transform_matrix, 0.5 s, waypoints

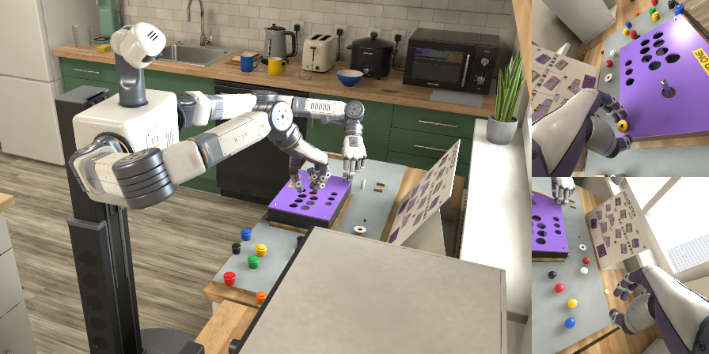R 564 -80 308, 3 -5 -100, 75 66 -1, 22, tips 16 29 123, 23 66 124, 6 66 124, -10 40 65, -21 39 58. L 589 448 96, -2 -2 -100, -28 96 -1, 29, tips 15 -25 124, 23 -69 125, 6 -69 125, -10 -40 66, -21 -39 59. Camera 795 -1181 897, -26 85 -45, 95 30 2
right matrix: -0.661 0.749 0.032 0.564 0.748 0.662 -0.047 -0.080 -0.057 -0.007 -0.998 0.308; gripper: 0.022; thumb: 0.016 0.029 0.123; index: 0.023 0.066 0.124; middle: 0.006 0.066 0.124; ring: -0.010 0.040 0.065; little: -0.021 0.039 0.058
left matrix: -0.961 -0.276 -0.020 0.589 -0.275 0.961 -0.020 0.448 0.025 -0.014 -1.000 0.096; gripper: 0.029; thumb: 0.015 -0.025 0.124; index: 0.023 -0.069 0.125; middle: 0.006 -0.069 0.125; ring: -0.010 -0.040 0.066; little: -0.021 -0.039 0.059

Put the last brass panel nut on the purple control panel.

right matrix: -0.876 0.474 0.083 0.674 0.472 0.880 -0.048 -0.050 -0.096 -0.003 -0.995 0.148; gripper: 0.032; thumb: 0.015 0.023 0.125; index: 0.023 0.071 0.125; middle: 0.006 0.070 0.125; ring: -0.010 0.040 0.066; little: -0.021 0.039 0.059
left matrix: -0.961 -0.275 -0.020 0.590 -0.275 0.961 -0.021 0.448 0.025 -0.015 -1.000 0.096; thumb: 0.015 -0.024 0.124; middle: 0.006 -0.070 0.125; ring: -0.010 -0.040 0.065
